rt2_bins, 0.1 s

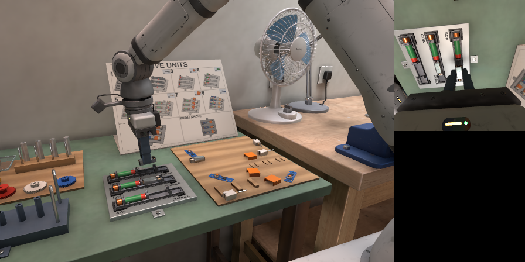R 504 341 897, 0 -6 -100, 100 6 0, 16. Camera -95 420 1172, 89 -32 -33, -34 -94 0

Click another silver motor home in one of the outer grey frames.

0 128 128 127 128 128 128 255
